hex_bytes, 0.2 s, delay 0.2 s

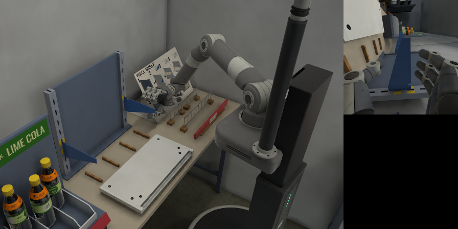R -78 985 1418, -52 -3 -85, -8 -99 8, 79, tips 0 -52 176, 30 50 178, 0 50 178, -30 50 179. Base. Camera 1159, 2 59 81, 100 -3 0

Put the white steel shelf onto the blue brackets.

8008008008008008007A08008008008008008008008008008008008005B2800800
